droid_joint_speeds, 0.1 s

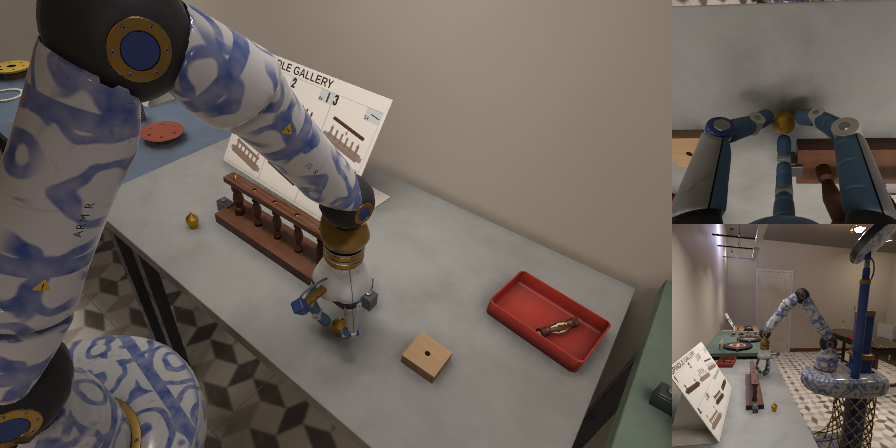R joints 8 27 1 117 -2 36 -70, 458 -55 32, -1 -1 -100, 44 90 -1, 30, tips 0 -22 147, 20 11 146, -20 12 146. Torso joints 479. Base. Camera 128 -357 616, 55 54 -64, 72 -70 3

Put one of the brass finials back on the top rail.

[0.00, 0.01, 0.00, 0.00, 0.00, -0.01, 0.00, 0.84, 0.000, 0.018, 0.001, -0.013, -0.005, 0.002, 0.013, -0.005, 0.002, 0.000, 0.000, 0.000, 0.00]
